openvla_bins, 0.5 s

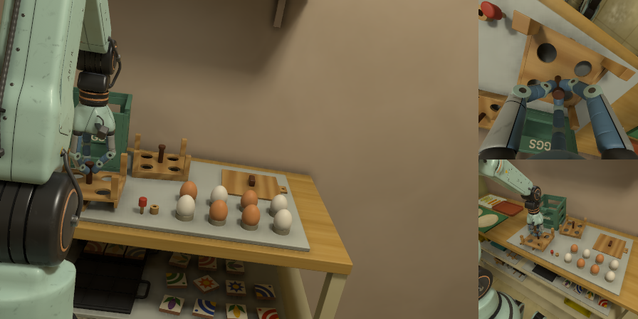R -338 16 943, -18 92 35, -98 -17 -7, 8, tips 0 -11 146, 11 4 146, -11 7 146. Base. Camera 488, 18 -92 -35

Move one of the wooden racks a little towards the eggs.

131 128 128 128 129 127 0 128 128 128 128 129 128 128 127 128 128 128 128
